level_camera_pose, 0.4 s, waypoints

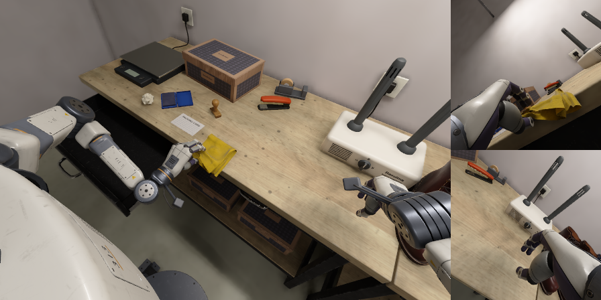R 361 478 228, 4 100 8, 55 -9 83, 34, tips 15 22 125, 24 71 125, 6 71 125, -10 40 66, -21 39 60. L -74 584 470, 53 50 69, -30 87 -40, 23, tips 15 -25 124, 24 -63 126, 6 -64 125, -10 -40 66, -22 -39 60. Base. Camera 1510, 2 77 64, 100 -3 0
R590619307504600508555491583034t500500500i500500500m500500500r500500500l500500500 L482646367553550569470587460023t500500500i500500500m500500500r500500500l500500500 B500500500

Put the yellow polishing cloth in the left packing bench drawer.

R590619307505600508555491583033t501500500m500499500r500500499 L481647367553550569470587460009t500494500i500509500m500508500
